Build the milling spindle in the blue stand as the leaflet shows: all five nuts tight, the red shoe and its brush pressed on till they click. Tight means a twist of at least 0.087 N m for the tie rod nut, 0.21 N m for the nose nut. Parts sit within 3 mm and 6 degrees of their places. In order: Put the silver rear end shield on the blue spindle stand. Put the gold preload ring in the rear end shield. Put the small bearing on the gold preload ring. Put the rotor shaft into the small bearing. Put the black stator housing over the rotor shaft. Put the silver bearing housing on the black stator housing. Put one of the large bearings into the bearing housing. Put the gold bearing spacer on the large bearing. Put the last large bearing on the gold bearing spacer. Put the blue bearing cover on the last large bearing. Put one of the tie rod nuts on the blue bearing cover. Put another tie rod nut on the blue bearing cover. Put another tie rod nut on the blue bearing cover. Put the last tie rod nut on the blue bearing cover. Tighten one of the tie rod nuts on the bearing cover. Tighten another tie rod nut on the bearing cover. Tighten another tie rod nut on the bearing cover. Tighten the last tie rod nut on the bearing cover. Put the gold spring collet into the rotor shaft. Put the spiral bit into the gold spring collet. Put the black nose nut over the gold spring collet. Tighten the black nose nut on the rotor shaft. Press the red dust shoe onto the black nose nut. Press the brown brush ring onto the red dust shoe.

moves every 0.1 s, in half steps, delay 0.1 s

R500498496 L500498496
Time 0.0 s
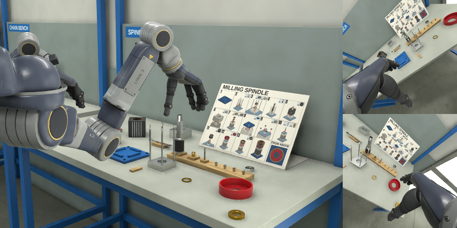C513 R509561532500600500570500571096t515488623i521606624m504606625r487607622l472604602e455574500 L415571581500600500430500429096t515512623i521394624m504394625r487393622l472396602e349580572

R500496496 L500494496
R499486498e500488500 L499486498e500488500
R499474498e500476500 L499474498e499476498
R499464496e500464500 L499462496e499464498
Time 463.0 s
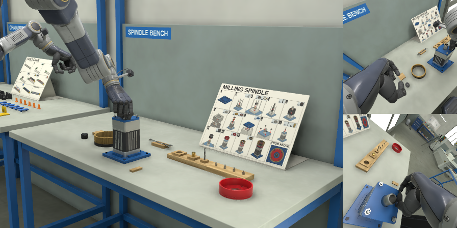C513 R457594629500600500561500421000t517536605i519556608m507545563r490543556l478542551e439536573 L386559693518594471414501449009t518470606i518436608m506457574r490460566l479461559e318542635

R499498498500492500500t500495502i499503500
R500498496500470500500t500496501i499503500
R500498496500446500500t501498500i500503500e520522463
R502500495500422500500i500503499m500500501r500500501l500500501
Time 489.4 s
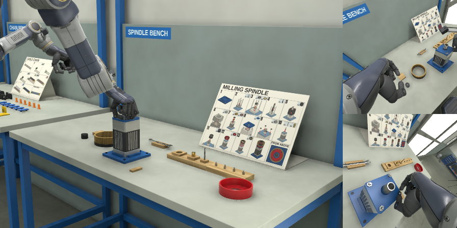C513 R458594628499600500600501496007t517532606i518562608m507544572r490542562l478541556e444547552 L386558693518594471414501449009t518470606i518436608m506457574r490460566l479461559e318542635

R501498497500394500500i500495500
R501500497500394500500i500495500
R502502499502396499500t500502500i500495500e480518418
R502502499502418499500t500498500i500498499
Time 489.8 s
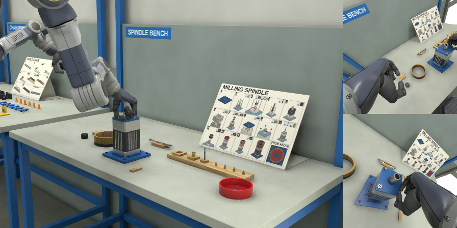C513 R458594629500600500573501568000t518536606i518558608m506544574r490540566l479539559e442552532 L386558693518594471414501449009t518470606i518436608m506457574r490460566l479461559e318542635

R501502497502458499500t500503497i501494496m500500498r500500498l500501499
Rm500500497r500500497l501500497
Rt500503499i501495498m500500497
Rt500503499m500500497r500500497l501500498
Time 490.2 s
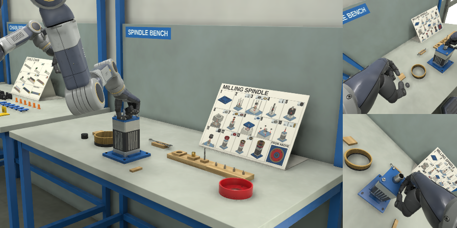C513 R458594629500600500559500581000t518535605i518557607m506544572r490540563l479539557e441553529 L386558693518594471414501449009t518470606i518436608m506457574r490460566l479461559e318542635

R499502496500518500500t500504499i501495498m500500497r500501498l500501498
R498504494498556501500i501494497m500500497r500501498
R496504495498588501500t501506498i501493497r500501498
R496504495500598500500m500500498l500501499e522480581
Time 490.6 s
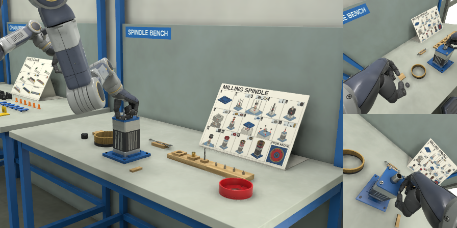C513 R458594628499600500584501554000t517536605i518557608m506544568r490541561l479540555e442552535 L386558693518594471414501449009t518470606i518436608m506457574r490460566l479461559e318542635

R497502497500600500500t502506498i502492496r500501498
R497502499499600498500i502491496m500500498l500501499
R497500499499600498500t502507497r500501498l500500499
R498500501500600500500
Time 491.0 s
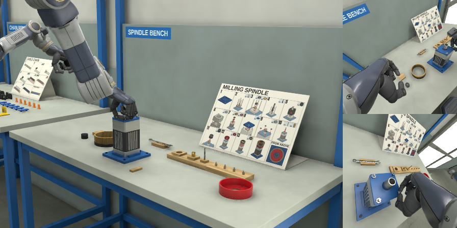C513 R457594628500600501599500484000t516536605i520556608m506544566r490542559l478541554e443546555 L386558693518594471414501449009t518470606i518436608m506457574r490460566l479461559e318542635

R498500501500600500500t503509496i501491495m500501499l500500499
R497500499498598501500
R497500499498582501500t502506498i500494497m500500499
R497500499500548500500t500501500i500499500m500499501
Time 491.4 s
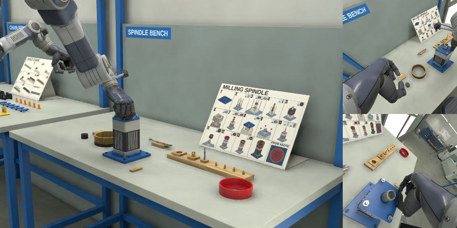C513 R457594629500600500566500425000t516536605i520556608m506545565r490542558l478541553e439537572 L386558693518594471414501449009t518470606i518436608m506457574r490460566l479461559e318542635

R499498498t500498500i500501500m500499501l500500501
R499498496501500502500t500497500i500502500
R499496496500484500500t500495500i500504500
R501496497500462500500e515514477
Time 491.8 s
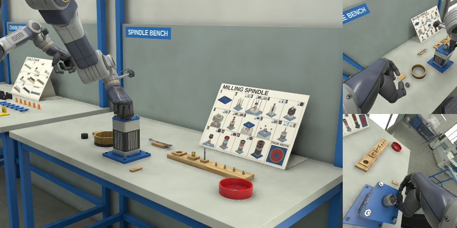C513 R457594629500600500565500424003t516533605i519558608m506544566r490542558l478541554e439537572 L386558693518594471414501449009t518470606i518436608m506457574r490460566l479461559e318542635

R501498497500438500500t500499500
R502498495500416500500t501500501i499503500m500500504r500498503l501499502
R502498495500402500500m500500506r500499505l501498503
R502500495502396499500m500500506r500500504l500500503
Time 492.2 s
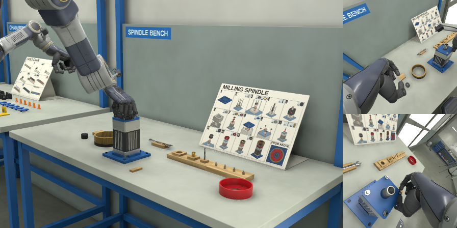C513 R457594629499600500596501473006t516532606i519562608m506543570r490541561l478540556e443545558 L386558693518594471414501449009t518470606i518436608m506457574r490460566l479461559e318542635

R502500495502396499500t501504501i500495500m500500505r500500505l501499504e514534401
R501500497500396500500i500495500
R502500499500396500500t501504500i500495500
R502498499502398499500i500495500e482518417
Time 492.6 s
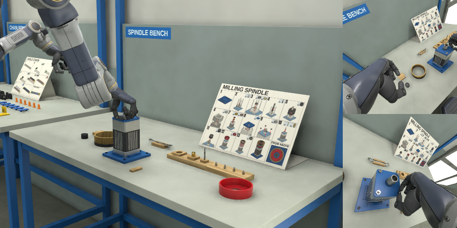C513 R458594628499600499591501540001t517535607i519559608m506543574r490541565l479539559e444550542 L386558693518594471414501449009t518470606i518436608m506457574r490460566l479461559e318542635

R502498499502414499500t500498499i500498499
R501502497502450499500t500502497i501494496m500500498r500500499l500500499
R499506496502482499500t500501499i501496497m500500497r500500497l500500498
R499504496500500500500t501503499i501496498m500500497
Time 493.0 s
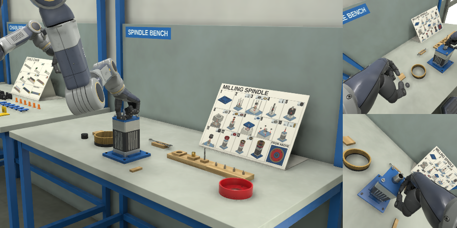C513 R458594629500600500560500580000t517535605i518557608m506543573r490541565l479539559e441553529 L386558693518594471414501449009t518470606i518436608m506457574r490460566l479461559e318542635

R498504494498516501500i501495498m500500497r500500497l500500498
R496504495498538501500t501504499i501494498m500500497l500501498
R496504495498560501500t501505498i501494497r500501498
R496504495501584502500i501493497m500500498r500501498l500501498
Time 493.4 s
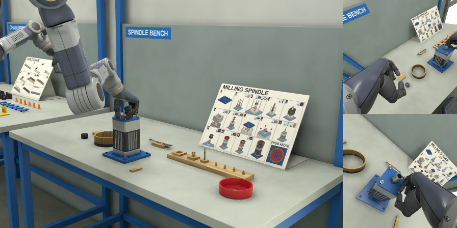C513 R458594629500600500578500563000t517536605i519557608m506543569r490541562l479540556e442552533 L386558693518594471414501449009t518470606i518436608m506457574r490460566l479461559e318542635

R496506495500602500500t501506498i501492496m500501498l500501498e522478588
R497504497498608501500
R497504497498608501500t501507497i502491495m500500498r499500498
R497504499500606500500
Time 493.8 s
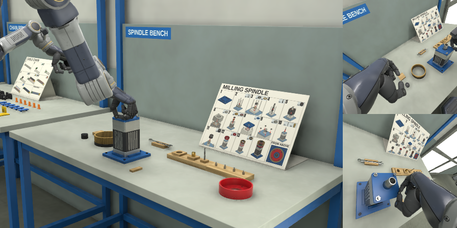C513 R458594628500600501600500491000t517535605i518557608m506544567r490541560l478541554e444547553 L386558693518594471414501449009t518470606i518436608m506457574r490460566l479461559e318542635

R497504499500606500500t502509497i502490495m500500498r500501498l500500498
R497504499498608501500
R497504499498594501500t502506498i501494497l500500499
R497504499498556501500t500501499i500499499m500500501r500499501l500500501
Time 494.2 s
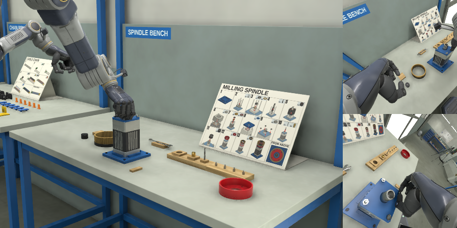C513 R457594629500600501567500426000t516535605i519557608m506544565r490542558l478541553e439538571 L386558693518594471414501449009t518470606i518436608m506457574r490460566l479461559e318542635

R499502498t500499500i500501500
R499500498501502502500t501497500i500503500
R499498496500488500500t501495502i500504500
R499496496500464500500t501496500i500503500e513512478
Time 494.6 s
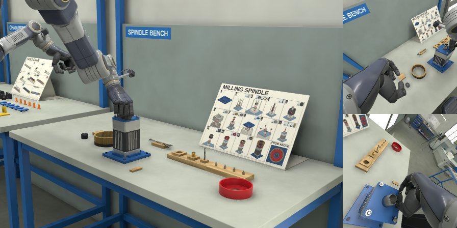C513 R457594629500600500564500423004t517533605i519560608m506544566r490541559l478541554e439537572 L387558693518594471414500449009t518470606i518436608m506457574r490460566l479461559e318542635

R500496494500440500500t500499500i499503500m500499502r500500502l500500502
R502498493500416500500m500499505r500500503
R500500496500400500500t500501501m500500506r500500504
R501500497500396500500m500500505l500500502
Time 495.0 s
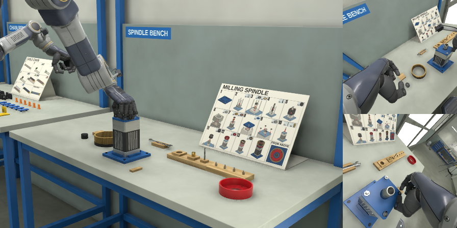C513 R457594629500600500593500463006t517531605i518562608m506543570r490541561l478541555e442542563 L386558693518594471414501449009t518470606i518436608m506457574r490460566l479461559e318542635

R503500497500394500500t501500501m500500502r500500502e514534401
R503500497502392499500m500500502r500500502
R501498497502394499500l501500501
R499498498502400499500r500499502l501499503e482518419
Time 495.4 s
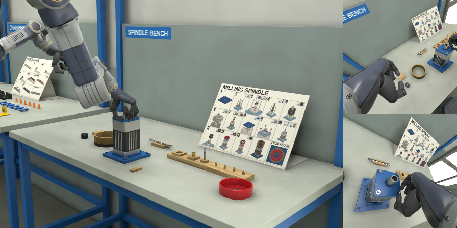C513 R458594629499600500587501550007t518531606i518563608m506543574r490541565l478540557e443551536 L386558693518594471414501449009t518470606i518436608m506457574r490460566l479461559e318542635

R502498499502412499500
R504498499502448499500
hold
R501502497500498500500
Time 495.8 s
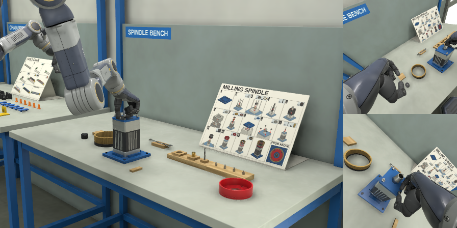C513 R458594629500600500559500581007t518531606i518563608m506543574r490540566l479540560e441553529 L386558693518594471414501449009t518470606i518436608m506457574r490460566l479461559e318542635

hold
Rt500505500i501495500
R500504496
R500506496i501495500
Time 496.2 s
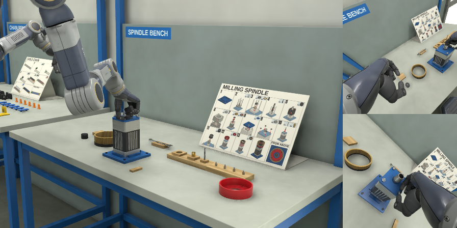C513 R458594629500600500559500581002t518535607i519559608m506543574r490540566l479540560e441553529 L386558693518594471414501449009t518470606i518436608m506457574r490460566l479461559e318542635

Rt500501500i500495500
R499502496498500501500t500499499i500498499
Rt501504496i501494496m500500498r500500498l500500498
Rt501509494i502490494m500500497r500500497
